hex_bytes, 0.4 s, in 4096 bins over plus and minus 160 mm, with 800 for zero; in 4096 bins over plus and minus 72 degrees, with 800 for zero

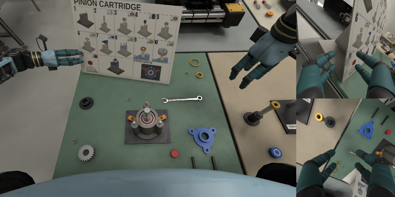R 281 326 260, 0 100 0, -85 0 -53, 47, tips 19 -32 131, 19 32 130, -19 31 131, -19 -31 131. L -316 469 485, 83 32 45, 55 -48 -68, 48, tips 19 32 131, 19 -32 131, -19 -32 131, -19 32 131. Base. Camera 542, 0 87 49, 100 0 0

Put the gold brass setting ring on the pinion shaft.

8057FF7FF8008008009298008008008008008008008008008008008008067F67F8800800800903800800800800800800800800800800800800800800800
